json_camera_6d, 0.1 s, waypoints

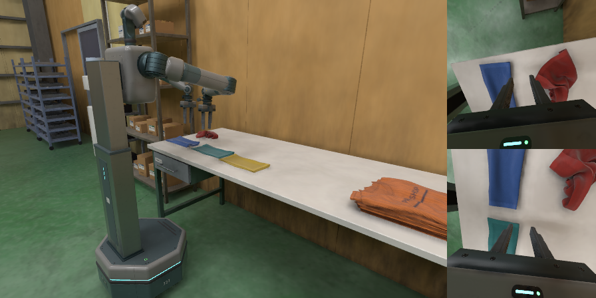R -126 -159 1938, -5 97 24, 72 -13 68, 48. L -289 -221 2141, -6 97 24, 72 -13 68, 44. Base. Camera 1356, -1 -96 -30
{"right": {"position": [-0.126, -0.159, 1.938], "rotation": [-0.688, -0.210, 0.694, 0.724, -0.129, 0.678], "gripper": 0.048}, "left": {"position": [-0.289, -0.221, 2.141], "rotation": [-0.687, -0.214, 0.694, 0.724, -0.128, 0.677], "gripper": 0.044}, "base": [0.000, 0.000, 0.000]}

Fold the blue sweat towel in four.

{"right": {"position": [-0.166, -0.142, 1.953], "rotation": [-0.689, -0.215, 0.692, 0.722, -0.119, 0.682], "gripper": 0.051}, "left": {"position": [-0.319, -0.199, 2.137], "rotation": [-0.687, -0.214, 0.695, 0.725, -0.123, 0.678], "gripper": 0.051}, "base": [0.000, 0.000, 0.000]}
